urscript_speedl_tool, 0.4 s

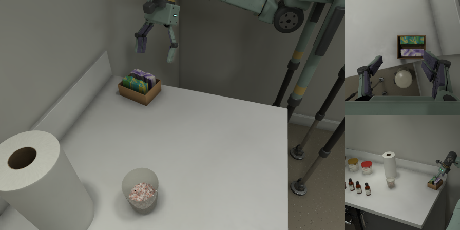R -62 415 657, -22 90 -38, -86 0 51, 96. Camera 548, -1 72 69, 100 2 0

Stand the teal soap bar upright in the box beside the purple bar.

halt
